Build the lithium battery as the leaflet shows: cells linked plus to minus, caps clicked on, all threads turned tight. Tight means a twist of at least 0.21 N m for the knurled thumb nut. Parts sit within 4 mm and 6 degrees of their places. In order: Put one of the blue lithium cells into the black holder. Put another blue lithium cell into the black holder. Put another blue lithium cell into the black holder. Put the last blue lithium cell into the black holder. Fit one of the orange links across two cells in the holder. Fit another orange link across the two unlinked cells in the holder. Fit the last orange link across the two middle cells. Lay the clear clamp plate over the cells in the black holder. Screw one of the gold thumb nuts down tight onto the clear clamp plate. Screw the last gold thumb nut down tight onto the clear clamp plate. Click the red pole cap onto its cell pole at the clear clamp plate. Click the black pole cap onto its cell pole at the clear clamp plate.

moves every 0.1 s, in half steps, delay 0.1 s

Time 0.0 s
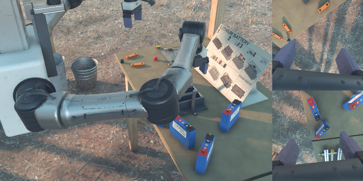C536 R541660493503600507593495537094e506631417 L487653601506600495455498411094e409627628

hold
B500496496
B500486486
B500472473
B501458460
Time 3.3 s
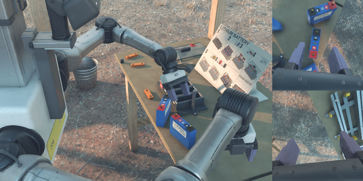C536 R551660391505600506600495503094e493631331 L535697502533580450416500446056e456649576

L500576500e509520495
L501550501
L499524501
hold
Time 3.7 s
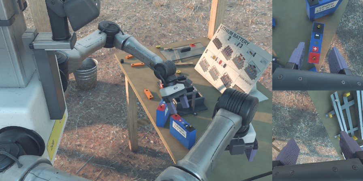C536 R551659391505600506600495503094e493631331 L535711502533580450416500446056e458654575

L500500500
hold
L501502499
L505514493499500499500
L509528489
L512538484
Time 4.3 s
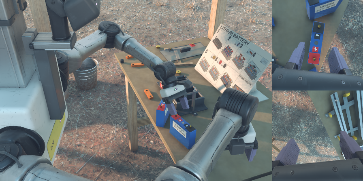C536 R551660391505600506600495503094e493631331 L535713501533580449416500446056e459656574

L515542481
L515542478
L515540481
L511534482
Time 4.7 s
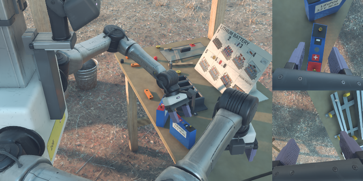C536 R551660391505600506600495503094e493631331 L538722497533580449416500446056e465660570

L508526488
L505514493
hold
hold
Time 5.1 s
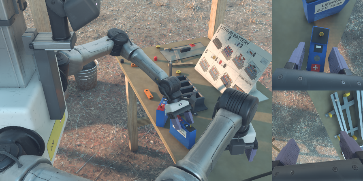C536 R551660391505600506600495503094e493631331 L540727495533580449416500446056e467661568

L500500500500500500460
L500500500500500500460
L500500500500500500460
hold
L500500500500500500460
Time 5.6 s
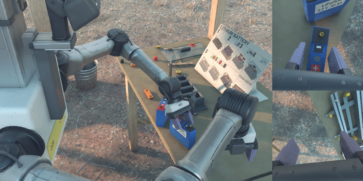C536 R551660391505600506600495503094e493631331 L540727495533580449416500446044e467661568

L500500500500500500460
L500500500500500500464
hold
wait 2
L500476500
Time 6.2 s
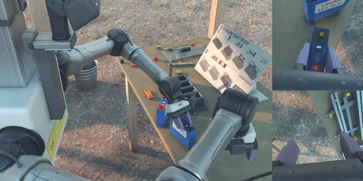C536 R551660391505600506600495503094e493631331 L540727495533580449416500446036e467661568

L500450503
L504416510499496499500
L506394524499492499500e475458520
L505394536500488500500e469458522
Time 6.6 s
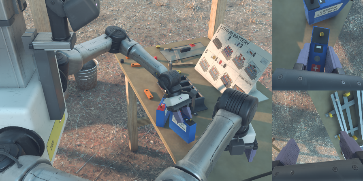C536 R551660390505600506600495503094e493631331 L540716496533580450417500444036e465658570

L505404547501484499500e468462521
L504422561500478497500e459470523
L505428574499474499500
L505442589499470499500
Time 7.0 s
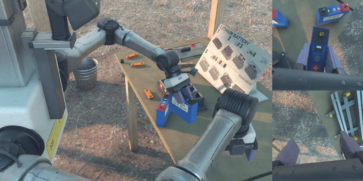C536 R551660390505600506600495503094e493631331 L540696509541580456427500431036e455649576

L507452601499466499500
L507464612500460500500
L506470621500456500500
L506474626500456500500
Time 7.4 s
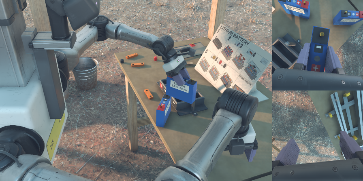C536 R551660390505600506600495503094e493631331 L541689529550580467446500416036e447648580

L504478631500454500500
L503478629501454499500
L503478629501456499500
L504478628500456500500
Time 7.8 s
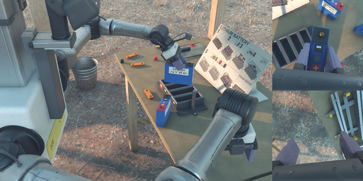C536 R551660390505600506600495503094e493631331 L542685559559580488480500402036e436647583

L505480625499456499500
L502490616500458500500
L500504605500462500500
L501520588500468500500
